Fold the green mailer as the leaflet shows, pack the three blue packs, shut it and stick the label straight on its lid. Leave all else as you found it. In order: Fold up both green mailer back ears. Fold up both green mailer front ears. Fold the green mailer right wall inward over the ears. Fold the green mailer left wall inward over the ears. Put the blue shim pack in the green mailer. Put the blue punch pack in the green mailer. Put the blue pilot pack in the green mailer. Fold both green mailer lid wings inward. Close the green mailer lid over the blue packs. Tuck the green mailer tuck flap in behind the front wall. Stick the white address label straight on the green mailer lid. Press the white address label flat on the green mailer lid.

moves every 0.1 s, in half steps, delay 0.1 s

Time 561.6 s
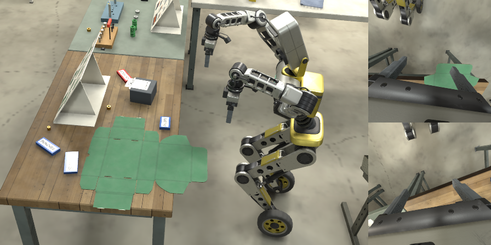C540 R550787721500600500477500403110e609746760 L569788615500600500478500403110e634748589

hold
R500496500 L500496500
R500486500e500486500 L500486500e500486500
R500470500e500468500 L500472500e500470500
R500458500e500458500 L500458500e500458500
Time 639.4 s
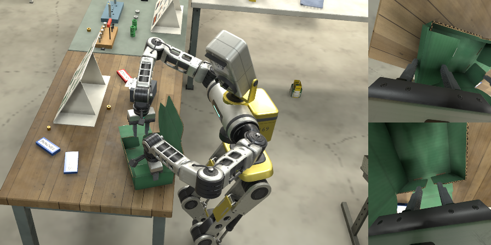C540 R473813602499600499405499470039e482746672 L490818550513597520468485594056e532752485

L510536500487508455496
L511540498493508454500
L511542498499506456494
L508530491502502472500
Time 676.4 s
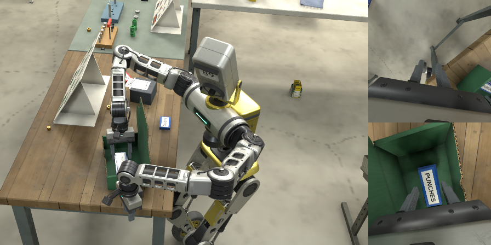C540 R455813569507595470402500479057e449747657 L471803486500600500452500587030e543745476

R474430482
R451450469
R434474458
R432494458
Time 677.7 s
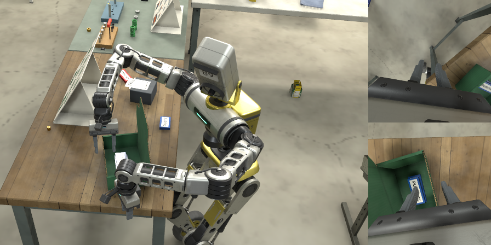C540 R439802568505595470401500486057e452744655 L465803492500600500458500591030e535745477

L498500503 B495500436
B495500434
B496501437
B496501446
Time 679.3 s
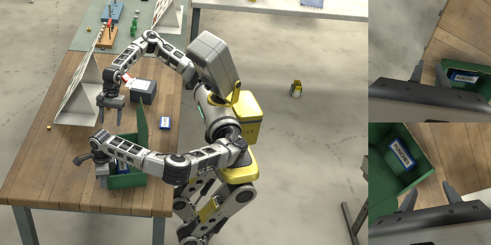C540 R439802611499597475403505525070e478744686 L444803521500600500483500599030e508745489

R500502607521546476508
R516504601522548474500e525498531
R536508592525552471507e527494531
R564512573525554471500e527494528
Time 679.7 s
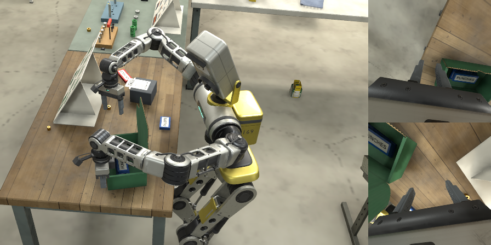C540 R443803632512599489421516559085e483744693 L444803522500600500483500599030e508745489

R587516550526552472507e527500531
R601518530524548475500e524504526
R604518518521544476506
R606516512521544476500
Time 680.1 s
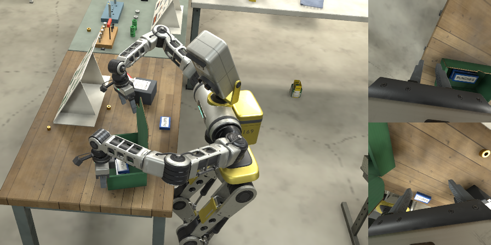C540 R463807640528596498450516585098e489744699 L444803521500600500483500599030e508745489

R607516510521544476506
R607518510520542475500
R607518510519542476506e526536530
R605516509520544477500e529538532
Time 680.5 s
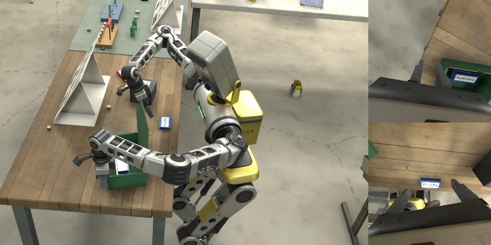C540 R485811642544590500482508598110e494749705 L444803521500600500483500599030e508745489

R598514509519540479500
R563508504513526485500
hold
R501500498
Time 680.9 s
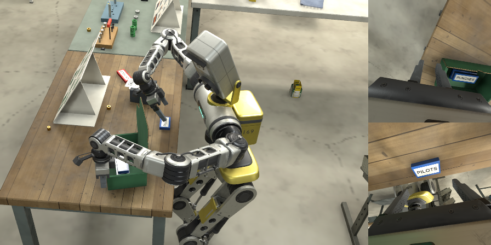C540 R499812643553585499503500600110e498754709 L444803522500600500483500599030e508745489

hold
R500506500
R502538501e496522502
R502570501500502500500
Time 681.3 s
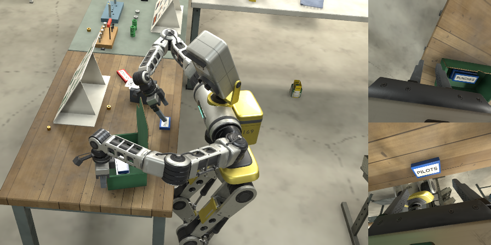C540 R499816643553585499502500600110e498755708 L444803521500600500483500599030e508745489

R502578501
R500564500e489524498
R500536500
hold
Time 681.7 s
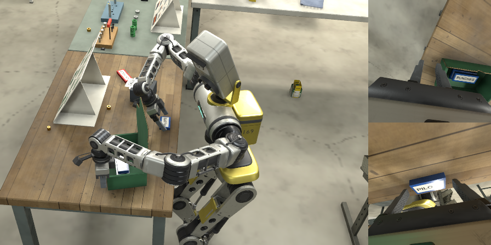C540 R499829643553585499503500600110e495760708 L444803522500600500483500599030e508745489

R500500500499500502500
R500500500499500502495
R500500500
hold
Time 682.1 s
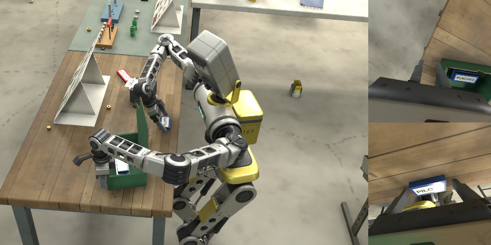C540 R499829643553585498503500600110e496760708 L444803522500600500483500599030e508745489

hold
hold
R500500500500500500495
hold
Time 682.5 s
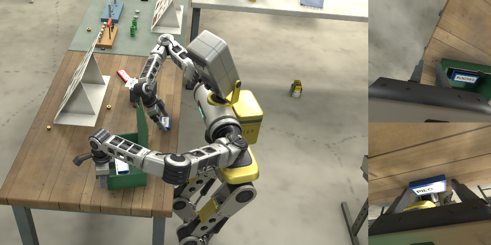C540 R499829643553585498503500600100e496760708 L444803521500600500483500599030e508745489

R500500500500500500495
hold
R500500500501500498495
hold
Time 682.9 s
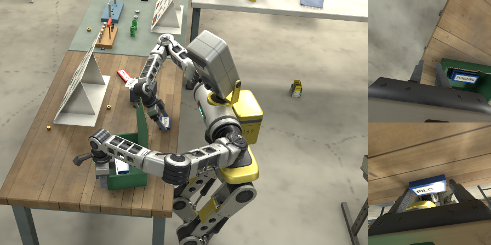C540 R499829643553585498503500600090e495760708 L444803522500600500483500599030e508745489

R500500500500500500495
hold
R500500500500500500495
hold
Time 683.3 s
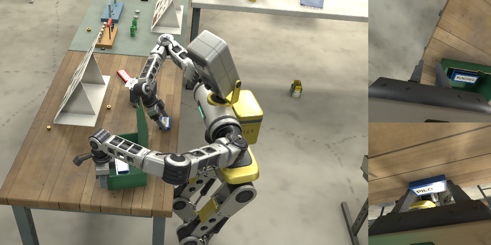C540 R499829643553585498503500600080e495760708 L444803522500600500483500599030e508745489

R500500500500500500495
hold
hold
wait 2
R498454499
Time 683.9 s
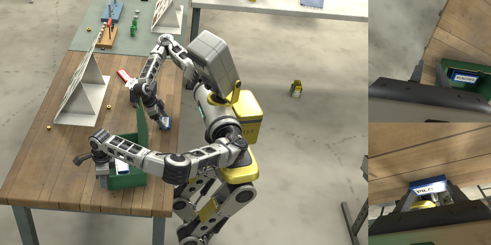C540 R499829643553585498503500600080e495760708 L444803522500600500483500599030e508745489

R494412498500502500500
R476404493500514500500
R451422486499530497500
R421444480498546499500
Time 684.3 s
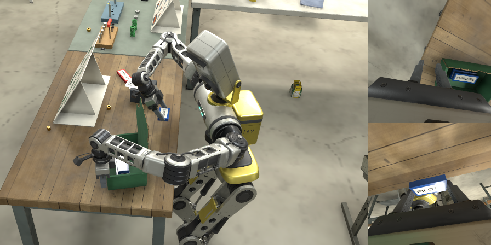C540 R494811641552585492514500599080e498757709 L444803522500600500483500599030e508745489

R403460475500556500500
R395468472500562500500e485484487
R393472473500562500500e481478482
R393470476500562500500
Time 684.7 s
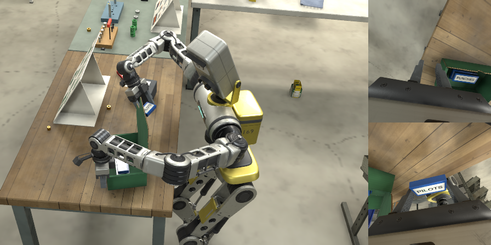C540 R472804636545584471555500584080e495754706 L444803521500600500483500599030e508745489

R394470474500562500500
R400474468501562503500
R411478461501560503500
R429482444500554500500
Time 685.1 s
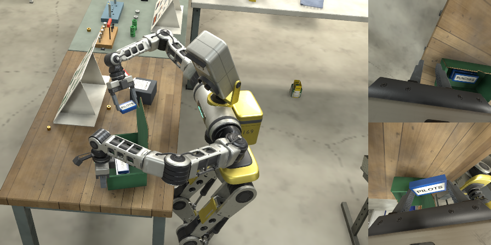C540 R451798630527585455586500551080e490750702 L444803522500600500483500599030e508745489

R447488428500544500500
R476498411499528502500
R499504398499514502500e462478452
R519510394500508500500e462474445
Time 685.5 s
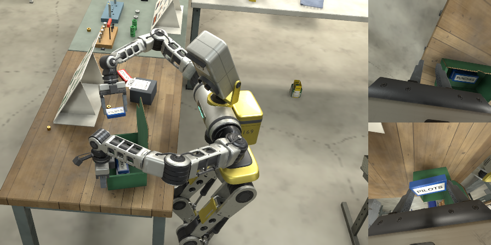C540 R444797612516585449595500530080e483746694 L444803522500600500483500599030e508745489

R526512394500506500500
R530512395499506502500
R532512396499504502500
R532512396500504500500
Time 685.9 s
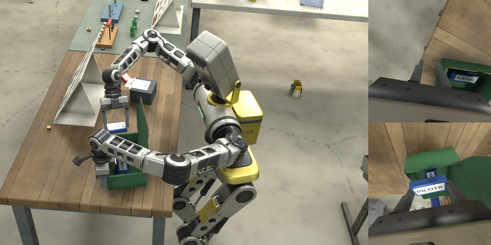C540 R450799589514585449597500525080e475742681 L444803522500600500483500599030e508745489

R531516398500506500500
R526534412
R521556430499504502500
R511576462
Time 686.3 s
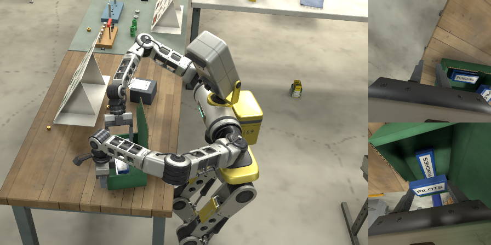C540 R455806570511585448598500522080e469741665 L444803521500600500483500599030e508745489

R506584487
R502568501
R501544503
R502520501
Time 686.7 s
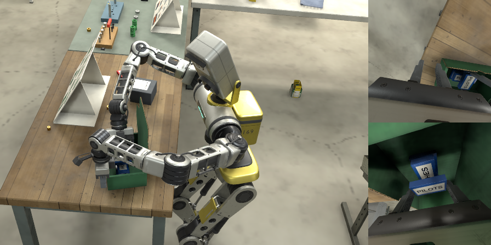C540 R455821569511585448598500521080e467747662 L444803522500600500483500599030e508745489

R502506501500500500511
R500502500
hold
hold
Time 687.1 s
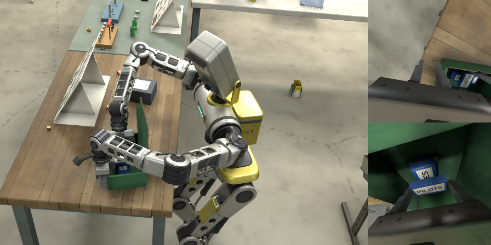C540 R455821569511585448598500521091e466747662 L444803522500600500483500599030e508745489

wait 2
R500454500 L523476501507528512503
R499408504499498502496 L547452503513554523507
R495394518492484512500 L559438502519564530500
R486408539484468523495 L558442503518566527503
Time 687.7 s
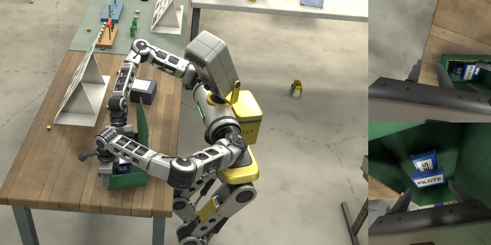C540 R455809569511584447597502523086e469742666 L450796522490599507509494599037e520745479

R473426561477452537495 L557444505518566527500
R470436576470440547500 L560444507518566527503
R469442581467434552495 L565446508518566527500
R468444582467432552500 L568452510518566527504
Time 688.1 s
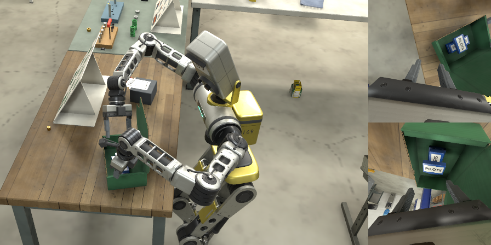C540 R450793583509576436577536553076e476749686 L463784523479594528556488582043e536749469

R471444582467432552495 L574458512518566527500e573524475
R476444581466432554500 L578464514518566527503e568520481
R492446569466432554495 L581466516518568527500
R508452556466434557500 L578470514516564526500
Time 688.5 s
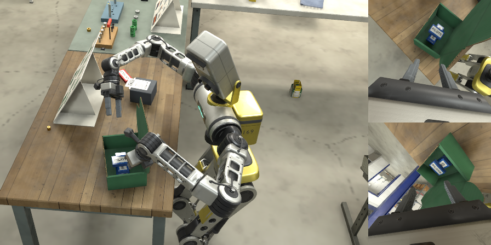C540 R445781601516563424525572565066e483757697 L479775525479584550589495545050e551754464

R517462536468446565495 L550482508511540515500
R521470519467458574500e534512533
R529476508465462576495
R538478501464462577500
